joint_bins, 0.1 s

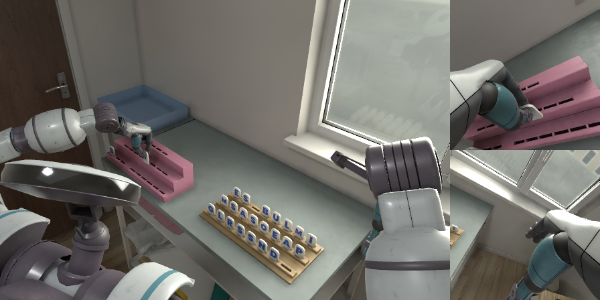R joints 111 107 -21 119 95 -108 43, 379 -579 1248, 1 0 -100, 87 -50 1, 119, tips 21 -14 152, 30 130 154, 6 130 155. L joints 133 69 -85 116 70 -66 42, 754 305 979, 9 -2 -100, -98 15 -9, 0, tips 22 -48 153, 26 -68 155, 9 -56 79. Torso joints 281. Camera -183 -473 1738, 77 34 -53, 41 -91 1

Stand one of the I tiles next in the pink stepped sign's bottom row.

128 128 128 128 128 128 128 255 128 128 128 128 128 128 128 128 128 125 132 130 119 133 133 114 0 128 128 128 128 128 128 128 128 128 128
